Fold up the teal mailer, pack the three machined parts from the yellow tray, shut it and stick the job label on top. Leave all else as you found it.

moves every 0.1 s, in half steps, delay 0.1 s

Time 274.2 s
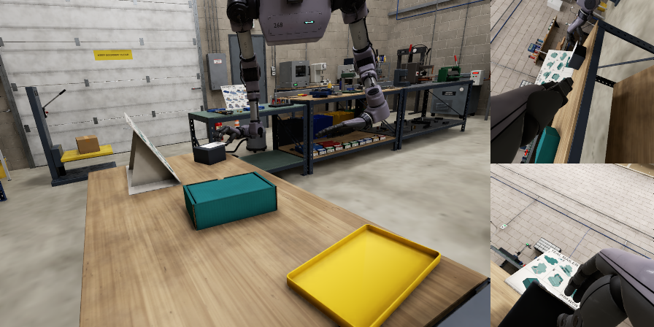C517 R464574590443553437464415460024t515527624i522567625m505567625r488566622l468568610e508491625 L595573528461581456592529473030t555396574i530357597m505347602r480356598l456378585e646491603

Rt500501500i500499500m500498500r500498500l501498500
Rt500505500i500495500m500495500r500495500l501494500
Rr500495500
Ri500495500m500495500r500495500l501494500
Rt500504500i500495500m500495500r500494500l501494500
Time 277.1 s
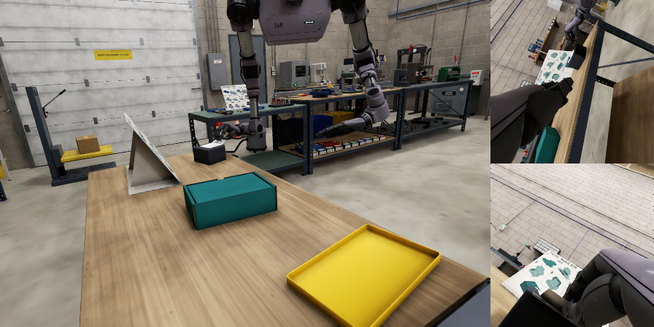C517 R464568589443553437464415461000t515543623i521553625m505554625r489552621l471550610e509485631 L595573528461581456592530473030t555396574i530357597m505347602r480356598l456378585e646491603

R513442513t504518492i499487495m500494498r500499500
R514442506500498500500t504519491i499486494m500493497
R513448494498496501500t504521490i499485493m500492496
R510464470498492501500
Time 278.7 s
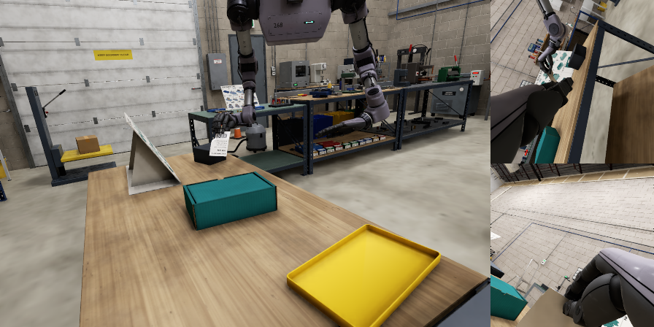C517 R472551534475553419484415449000t515544623i521553626m505554625r489550620l472549610e505483633 L595573528461581456592529473030t555396574i530357597m505347602r480356598l456378585e646491603

R505498394500476500500
R504500397500478500500
R506500396500478500500
R506498396500478500500
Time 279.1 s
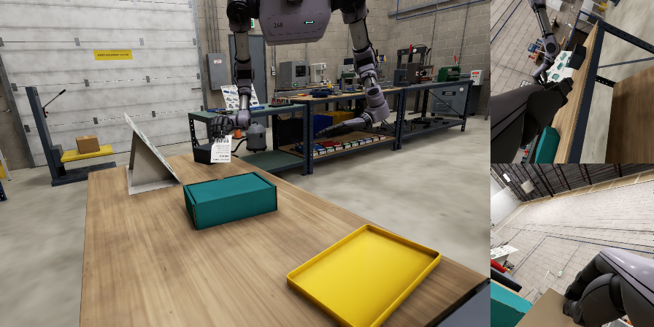C517 R475551511489553416493415448000t515544623i521553626m505554625r489550620l472549610e499493623 L595573528461581456592529473030t555396574i530357597m505347602r480356598l456378585e646491603

R504500397500476500500
R505500394500476500500
R503500395502478499500i498479489m500489494
R504500397502478499500
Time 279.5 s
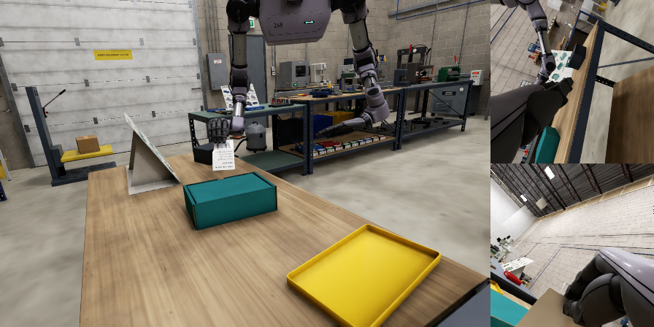C517 R477551488504553415503415447000t515544623i521553626m505554625r489550620l472549610e493504607 L595573528461581456592529473030t555396574i530357597m505347602r480356598l456378585e646491603

R504500397500476500500
R506498396500478500500
R505498399500478500500
R504502402500478500500
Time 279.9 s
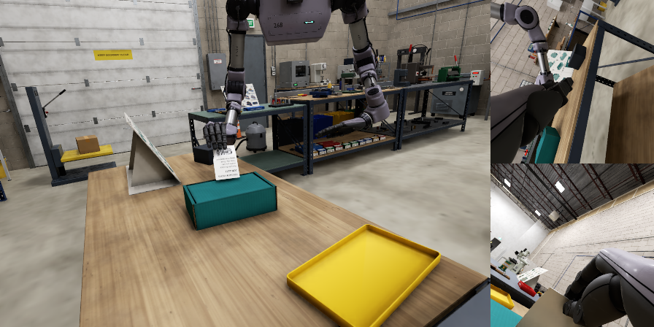C517 R479551465518553417511415448000t515544623i521552626m505554625r489550620l472549610e488511587 L595573528461581456592529473030t555396574i530357597m505347602r480356598l456378585e646491603

R504502406500480500500
R504500419502482499500
R504500437502486499500
R501502466500492500500
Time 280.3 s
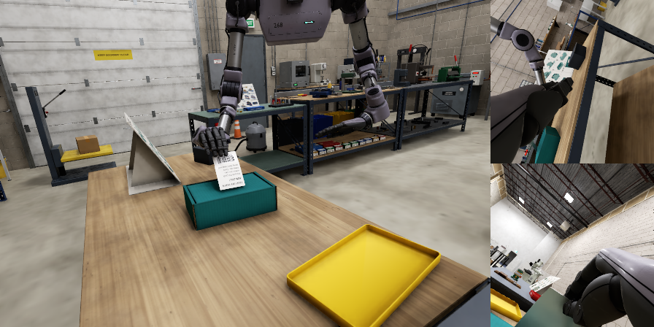C517 R481551445531553421519415451000t515544623i521552626m505554625r489550620l472549610e483512559 L595573528461581456592529473030t555396574i530357597m505347602r480356598l456378585e646491603

R500502491
hold
hold
R493532517505500502500t506527486
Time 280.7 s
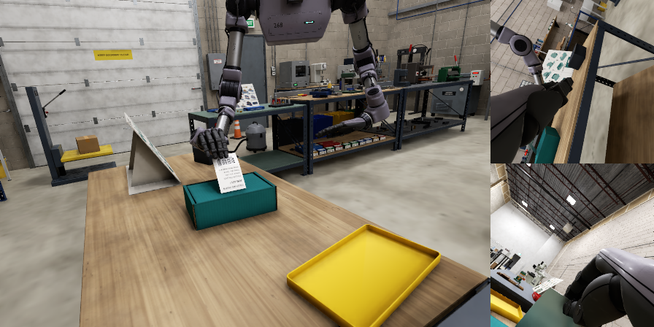C517 R481552443531553421520415451000t515544623i521552626m505554625r489550620l472549610e483511557 L595573528461581456592529473030t555396574i530357597m505347602r480356598l456378585e646491603

R486564534508500503500
R487566536508500503500
R493552521508500503500
R496530509
